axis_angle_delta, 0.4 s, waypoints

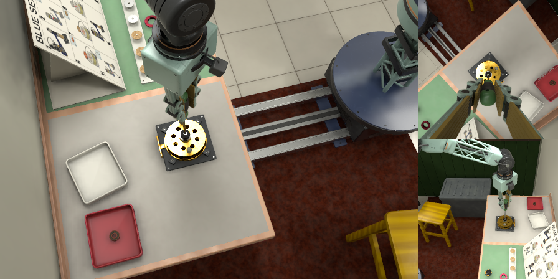R 964 282 207, 0 0 -100, 75 66 0, 29. Camera 1052 715 1050, -13 -37 -92, -96 27 3

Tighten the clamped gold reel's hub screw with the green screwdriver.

position: 0.0 0.0 0.0; rotation: 0.01 -0.01 1.00 3.6; gripper: 0.0
